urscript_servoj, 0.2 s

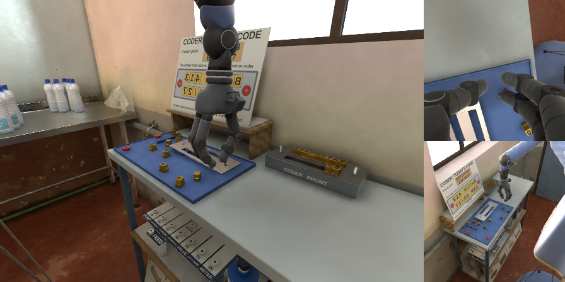R joints 113 43 -121 122 -71 11 -5, 620 -237 90, -8 -2 -100, -98 17 7, 18, tips 0 -21 177, 15 19 178, -15 20 178. Torso joints 638. Base. Camera 313 -606 320, 58 73 -36, 78 -63 -2
servoj([1.9791, 0.7433, -2.1097, 2.1305, -1.2469, 0.1868, -0.0816])
rq_move(224)
set_thumb([0.000, -0.021, 0.177])
set_index([0.015, 0.019, 0.178])
set_middle([-0.015, 0.020, 0.178])
set_torso([0.638])
set_base([0.000, 0.000, 0.0000])

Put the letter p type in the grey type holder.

servoj([1.9914, 0.6866, -2.1156, 2.2106, -1.2407, 0.1642, -0.3406])
rq_move(225)
set_middle([-0.015, 0.021, 0.178])
set_base([0.000, 0.000, 0.0002])
